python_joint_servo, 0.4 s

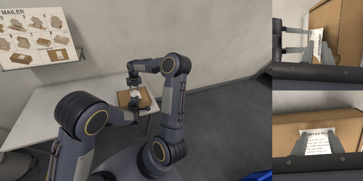R joints 6 36 7 83 -25 67 23, 519 -256 90, -6 1 -100, -21 -98 0, 44. L joints -62 58 -7 110 36 -43 -104, 426 -233 99, 76 -52 -40, -41 10 -91, 16. Torso joints 413. Base. Camera 42 -37 665, 60 -30 -74, -45 -90 0
right.servo_j([0.108, 0.632, 0.115, 1.445, -0.444, 1.170, 0.408])
right.gripper.move(0.044)
left.servo_j([-1.077, 1.010, -0.116, 1.919, 0.626, -0.755, -1.819])
left.gripper.move(0.016)
torso.move(0.413)
base.move(0.000, 0.000, 0.000)

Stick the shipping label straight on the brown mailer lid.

right.servo_j([0.108, 0.641, 0.113, 1.445, -0.446, 1.169, 0.410])
left.servo_j([-1.097, 0.993, -0.115, 1.944, 0.646, -0.763, -1.822])
